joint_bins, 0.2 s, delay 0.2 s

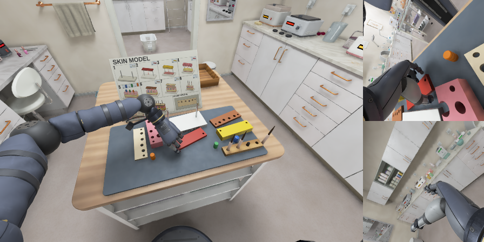R joints 63 102 -16 142 -137 102 -16, 375 -475 523, 98 -20 0, -20 -97 -11, 96, tips 15 -12 123, 21 106 124, 4 106 125, -13 107 122, -28 104 102. L joints 74 27 -89 83 118 -70 -113, 484 9 31, 18 -33 -93, 88 47 0, 45, tips 15 -6 124, 15 -88 125, 6 -44 74, -10 -40 66, -22 -39 60. Torso joints 695. Base. Head -3 47. Camera 130 -4 557, 69 -4 -73, -5 -100 0

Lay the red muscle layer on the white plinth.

128 128 128 128 128 128 128 255 128 128 128 128 128 128 128 128 128 128 128 128 128 128 128 128 128 128 127 128 128 128 120 128 128 128 127 128 128 128 128 128 128 128 128 128 128 128 128 128 128 128 128 128
